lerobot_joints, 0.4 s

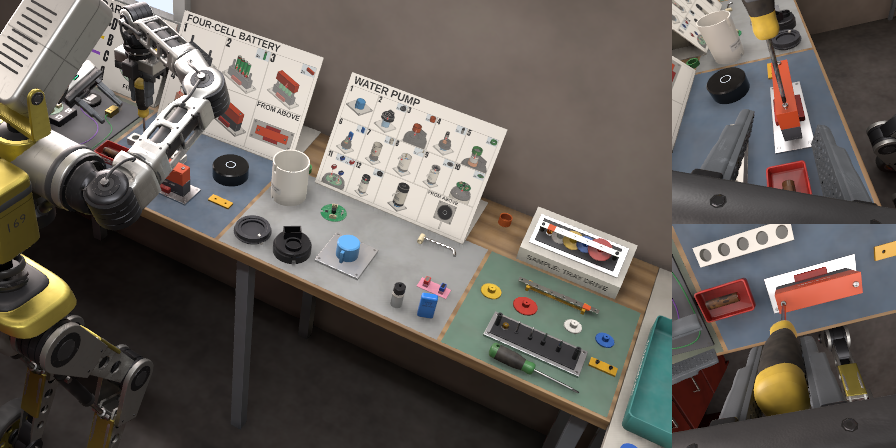R joints 108 2 -91 76 -73 94 71, 432 55 246, 0 0 -100, 5 -100 0, 29. L joints 28 51 -21 104 -65 74 -85, 425 160 166, 5 -91 -42, -92 12 -37, 50. Torso joints 383. Base. Camera -790 -1109 1381, 67 33 -67, 53 -84 11
{"right_j1.pos": 107.7, "right_j2.pos": 2.5, "right_j3.pos": -90.7, "right_j4.pos": 75.8, "right_j5.pos": -72.7, "right_j6.pos": 94.4, "right_j7.pos": 71.1, "right_grip.pos": 26, "left_j1.pos": 27.8, "left_j2.pos": 51.4, "left_j3.pos": -21.2, "left_j4.pos": 103.5, "left_j5.pos": -65.0, "left_j6.pos": 73.8, "left_j7.pos": -85.0, "left_grip.pos": 46, "t1.pos": 382.6, "forward.pos": 0.0, "left.pos": 0.0, "turn_left.pos": 0.0}

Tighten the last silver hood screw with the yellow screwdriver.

{"right_j1.pos": 104.7, "right_j2.pos": 2.7, "right_j3.pos": -86.7, "right_j4.pos": 76.0, "right_j5.pos": -76.6, "right_j6.pos": 97.4, "right_j7.pos": 16.7, "right_grip.pos": 0, "left_j1.pos": 27.7, "left_j2.pos": 51.4, "left_j3.pos": -21.2, "left_j4.pos": 103.5, "left_j5.pos": -65.0, "left_j6.pos": 73.8, "left_j7.pos": -85.0, "left_grip.pos": 46, "t1.pos": 382.6, "forward.pos": -0.1, "left.pos": 0.0, "turn_left.pos": 0.0}
